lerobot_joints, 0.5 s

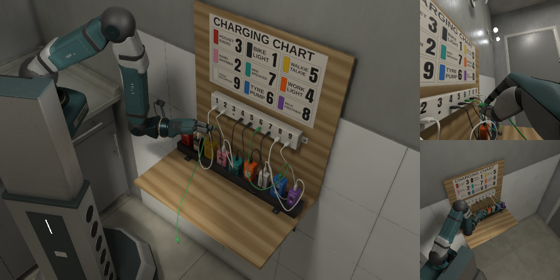R joints 89 50 133 -93 44, 100 -535 1083, 43 -79 -44, -55 -61 57, 0, tips 16 36 124, 16 55 126, 7 45 62. Torso joints 784. Base. Camera -938 -707 1989, 73 12 -67, 16 -99 0
{"j1.pos": 89.4, "j2.pos": 50.2, "j3.pos": 133.0, "j4.pos": -92.7, "j5.pos": 44.4, "grip.pos": 0, "thumb_x.pos": 15.5, "thumb_y.pos": 35.7, "thumb_z.pos": 124.0, "index_x.pos": 16.1, "index_y.pos": 55.3, "index_z.pos": 125.9, "middle_x.pos": 6.6, "middle_y.pos": 45.2, "middle_z.pos": 62.4, "t1.pos": 784.3, "forward.pos": 0.0, "left.pos": 0.0, "turn_left.pos": 0.0}

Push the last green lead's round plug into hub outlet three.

{"j1.pos": 82.9, "j2.pos": 44.3, "j3.pos": 126.1, "j4.pos": -62.9, "j5.pos": 60.8, "grip.pos": 0, "thumb_x.pos": 16.7, "thumb_y.pos": 48.2, "thumb_z.pos": 120.0, "index_x.pos": 18.1, "index_y.pos": 42.0, "index_z.pos": 120.6, "middle_x.pos": 6.6, "middle_y.pos": 45.2, "middle_z.pos": 62.3, "t1.pos": 784.3, "forward.pos": 0.0, "left.pos": 0.0, "turn_left.pos": 0.0}
